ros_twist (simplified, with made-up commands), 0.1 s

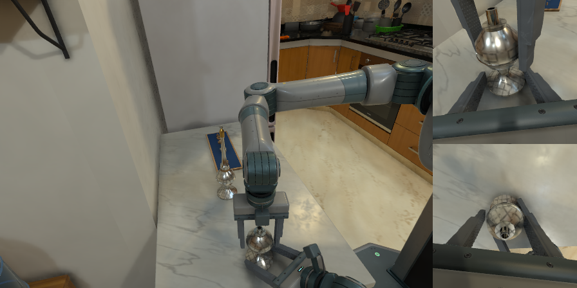R 621 -132 75, 0 0 -100, -93 36 0, 82. L 620 -128 17, 29 -84 -46, -95 -32 0, 78. Base. Camera 823 232 667, -24 -81 -54, -94 34 -9

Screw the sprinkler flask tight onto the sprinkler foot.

right_twist: {linear: {x: 0.000, y: 0.000, z: 0.000}, angular: {x: 0.00, y: 0.00, z: 0.00}}
right_gripper: {position: 0.082}
left_twist: {linear: {x: 0.000, y: 0.000, z: 0.000}, angular: {x: 0.00, y: 0.00, z: 0.00}}
left_gripper: {position: 0.068}
cmd_vel: {linear: {x: 0.000, y: 0.000}, angular: {z: 0.00}}
